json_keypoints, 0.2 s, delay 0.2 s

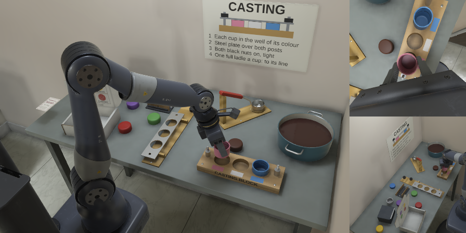R 367 -289 88, 16 -25 -96, -84 -55 0, 49. Base. Camera -336 -528 824, 68 39 -62, 42 -90 -10
{"arm": {"points": [347.7, -259.4, 202.5, 395.6, -270.4, 87.7, 337.6, -308.1, 88.0]}, "base": [0.0, 0.0, 0.000]}

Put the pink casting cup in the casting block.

{"arm": {"points": [347.3, -260.3, 180.9, 396.2, -271.7, 66.7, 339.0, -308.9, 66.3]}, "base": [-0.1, 0.1, 0.000]}
